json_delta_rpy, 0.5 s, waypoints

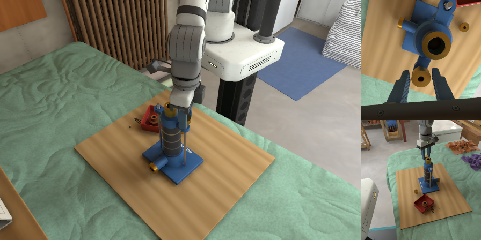R 493 343 1033, 0 0 -100, -83 -56 1, 35. Camera 814 734 1538, -43 -56 -71, -79 61 0

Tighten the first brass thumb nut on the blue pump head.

{"arm": {"position": {"x": 0.1, "y": -0.1, "z": 0.8}, "rotation": {"roll": 0.4, "pitch": -0.4, "yaw": 59.3}}}
